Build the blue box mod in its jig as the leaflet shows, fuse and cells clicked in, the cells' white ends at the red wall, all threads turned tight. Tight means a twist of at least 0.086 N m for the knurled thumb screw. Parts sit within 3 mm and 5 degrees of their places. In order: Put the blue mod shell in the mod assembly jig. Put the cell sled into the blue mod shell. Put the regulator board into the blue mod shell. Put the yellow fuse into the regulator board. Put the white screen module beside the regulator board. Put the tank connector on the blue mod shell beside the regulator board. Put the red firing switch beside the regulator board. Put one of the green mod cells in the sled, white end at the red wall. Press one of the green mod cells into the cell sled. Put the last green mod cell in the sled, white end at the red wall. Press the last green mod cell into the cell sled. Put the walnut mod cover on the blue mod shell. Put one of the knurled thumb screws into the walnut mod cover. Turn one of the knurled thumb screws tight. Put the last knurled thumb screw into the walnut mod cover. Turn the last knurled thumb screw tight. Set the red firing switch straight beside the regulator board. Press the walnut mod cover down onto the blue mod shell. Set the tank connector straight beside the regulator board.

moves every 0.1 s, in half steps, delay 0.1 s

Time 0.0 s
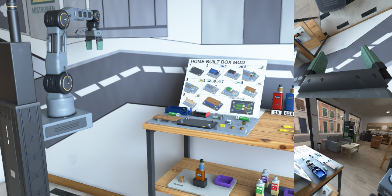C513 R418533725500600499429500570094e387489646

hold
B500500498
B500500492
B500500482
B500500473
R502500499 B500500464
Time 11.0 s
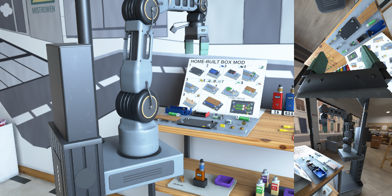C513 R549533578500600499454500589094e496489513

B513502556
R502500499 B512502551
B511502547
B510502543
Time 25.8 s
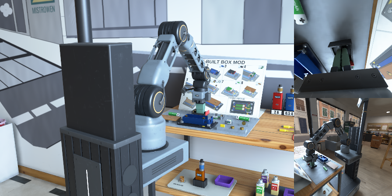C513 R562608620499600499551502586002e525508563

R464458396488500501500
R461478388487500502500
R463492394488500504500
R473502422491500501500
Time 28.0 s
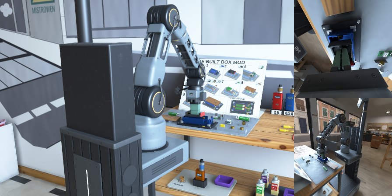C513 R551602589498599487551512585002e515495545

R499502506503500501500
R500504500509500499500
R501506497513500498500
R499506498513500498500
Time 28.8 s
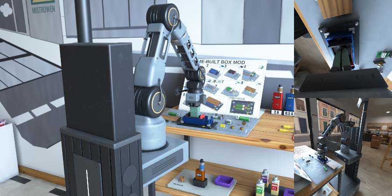C513 R551605589499600499551502586002e515494543

R500512500
R500510500
R500510500
R500510500
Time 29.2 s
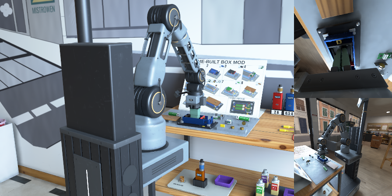C513 R551607589499600499551501586002e516495544

R500508500500500500510
hold
hold
hold
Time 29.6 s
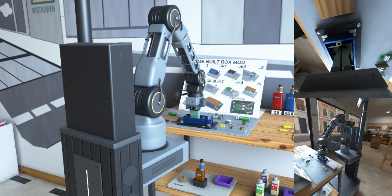C513 R550608589499600499551501586002e516495545

hold
hold
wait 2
R500494500
R500486500
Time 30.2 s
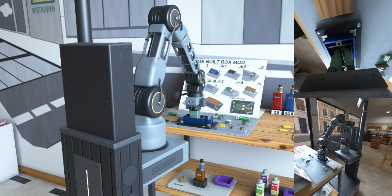C513 R550609589499600499551501586012e516495545

R501468502501494502500
R505452504502486503506
R512454511505464507500
R517468517504442509500
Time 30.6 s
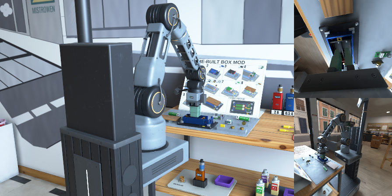C513 R551602590498600500547501589012e514494541

R523486523503424515500
R526494523501414519500
R529500524498410518500
R529500524497408517500
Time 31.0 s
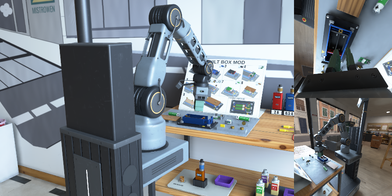C513 R556598594488599499496501600018e518496544

R529500521493408515500
R532500522490406514500
R532500522487408514500
R532500522485410510500
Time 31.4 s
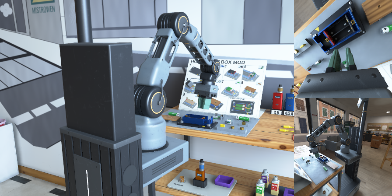C513 R562598599481597483433500575018e526502553

R534500520485410506500
R536500521483408504500
R538498523482408503500
R539498524482408498500
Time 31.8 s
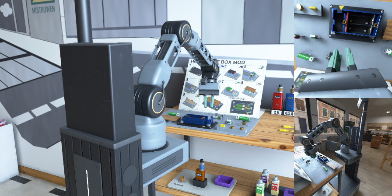C513 R570598603494593463401500516018e529510562

R539498524482408495500
R540500526483408493500
R541500528486414490500
R534500525490424490500
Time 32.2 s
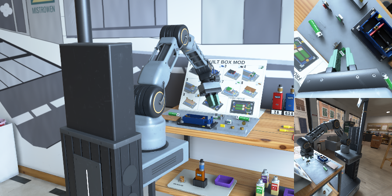C513 R578597609525587457414500450018e527513567

R524508520494444492500
R514518513495466493500
R506526505498484497500
R503524501
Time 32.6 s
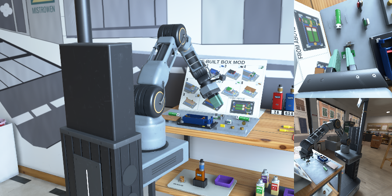C513 R584599613546582467442500418018e525512568

R502518499
R500512500
R500508500
hold
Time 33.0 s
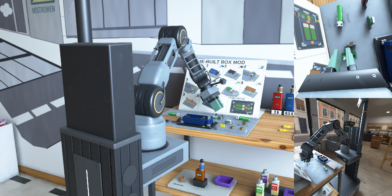C513 R584603613547582468444500417018e526514569

hold
hold
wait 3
R498508501
R498514501500498500500
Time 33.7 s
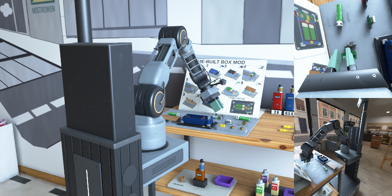C513 R584604613547582468444500417018e526514569

R498516501
R500510500
R500506500
hold
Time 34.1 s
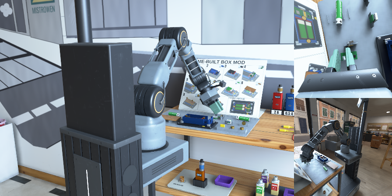C513 R584606613547582468445500417018e526515570

hold
R500500500500500500489
hold
hold
hold
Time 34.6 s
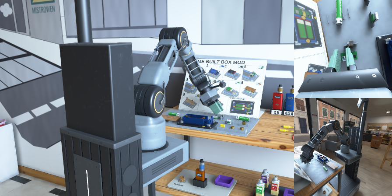C513 R584607613547582468445500417015e526515570

hold
hold
R500500500500500500497
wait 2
R500494500
R498486494
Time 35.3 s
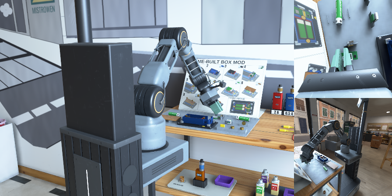C513 R584607613547582468445500417008e526515570

R490466478505500507500
R482452456510498515500
R469454427516496523500
R458466405519494531500
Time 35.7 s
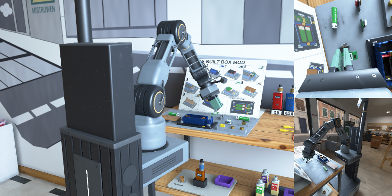C513 R581599607542587473446500416008e524508564

R455482397521494534500
R457496403520496532500
R467504428513498525500
R479506456507498514500
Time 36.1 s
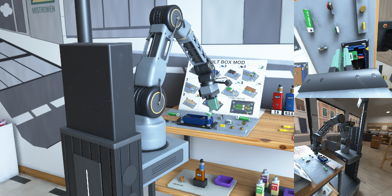C513 R572596586521597488448501414008e518496544

R491506480503498508500
R498506494
R500504500
R500504500
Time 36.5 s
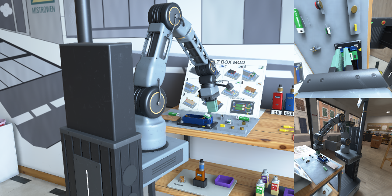C513 R570597582517598490449500414008e517494540

hold
hold
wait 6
R499502503
R499504503
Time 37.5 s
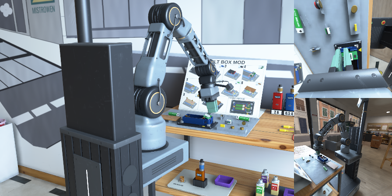C513 R570598582517598490449500414008e517494540

R499508503
R500512500
R500512500
R500510500499500498500
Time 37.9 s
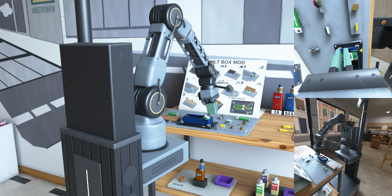C513 R570600583517598490449500414008e518495541

R498508501494500492500
R498508501489500484500
R496506501487500477500
R496504501485500474500
